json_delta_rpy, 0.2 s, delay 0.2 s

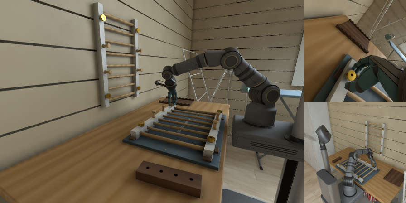R 536 55 61, 2 13 -99, -13 -98 -13, 37, tips 12 14 104, 20 64 106, 6 63 105. Base. Camera 207 930 309, 46 -85 -24, -88 -47 0

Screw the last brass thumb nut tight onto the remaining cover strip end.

{"arm": {"position": {"x": 1.5, "y": -1.0, "z": 0.9}, "rotation": {"roll": 0.0, "pitch": 0.3, "yaw": 23.9}, "grip": 0.46}}
